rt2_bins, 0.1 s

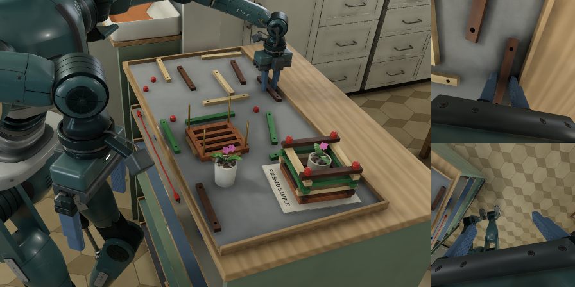R 367 -311 290, 0 0 -100, 0 -100 0, 110. L 442 584 29, 0 0 -100, 77 64 0, 26. Base. Camera 651 -709 781, -22 76 -61, 95 31 5

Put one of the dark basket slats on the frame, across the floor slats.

0 128 128 128 128 128 128 0 128 128 128 128 128 128 195 128 128 128
